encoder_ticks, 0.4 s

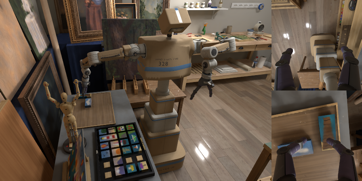R joints -2 85 -148 74 55 -7 -60, -181 -691 810, -6 -18 -98, -96 27 1, 52, tips 0 -35 146, 0 34 147. L joints 110 7 -101 88 -82 20 -100, 395 104 1023, 0 0 -100, 0 -100 0, 126, tips 0 75 146, 0 -74 147. Torso joints 534. Base. Camera 1248 -595 1648, -83 23 -50, 25 97 2
2023,3013,364,2887,2675,1974,1360,52,0,-35,146,0,34,147,3302,2132,901,3045,1110,2272,907,126,0,75,146,0,-74,147,534,0,0,2048

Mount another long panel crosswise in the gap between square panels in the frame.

1746,2891,460,2706,2810,1872,1376,52,0,-35,146,0,34,147,3303,2131,900,3042,1109,2273,904,126,0,75,146,0,-74,147,534,0,0,2048
